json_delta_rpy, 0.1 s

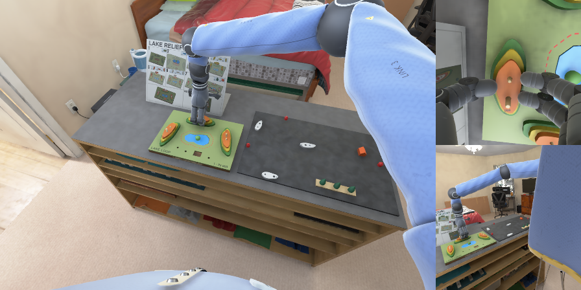R 798 225 50, 2 3 -100, -100 3 -1, 29, tips 0 -27 159, 15 25 160, -15 25 160. Base. Camera 133 14 717, 61 12 -78, 20 -98 0

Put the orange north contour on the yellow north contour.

{"arm": {"grip": 0.20, "thumb": {"thumb_x": 0.0, "thumb_y": -6.2, "thumb_z": 2.3}, "index": {"index_x": 0.0, "index_y": 5.7, "index_z": 1.7}, "middle": {"middle_x": 0.0, "middle_y": 4.7, "middle_z": 1.2}}}
